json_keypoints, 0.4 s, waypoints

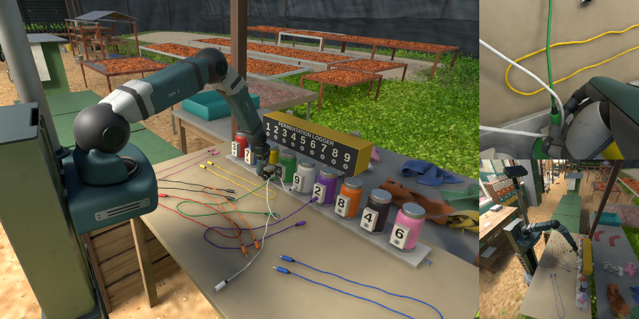R 694 147 910, 72 -35 -60, -25 67 -70, 1, tips 21 34 106, 18 59 108, 6 41 68. Base. Camera 5 -672 1540, 46 76 -46, 85 -52 0
{"arm": {"points": [607.3, 188.8, 981.4, 696.5, 139.7, 917.2, 691.4, 153.6, 902.8], "thumb": [20.8, 34.4, 106.0], "index": [18.2, 59.1, 108.1], "middle": [5.8, 41.0, 67.7]}, "base": [0.0, 0.0, 0.000]}

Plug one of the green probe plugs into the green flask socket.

{"arm": {"points": [602.7, 191.1, 986.2, 698.0, 127.8, 937.5, 681.3, 171.7, 891.8], "thumb": [10.2, 2.9, 107.6], "index": [15.0, 82.9, 111.1], "middle": [6.3, 43.8, 74.1]}}
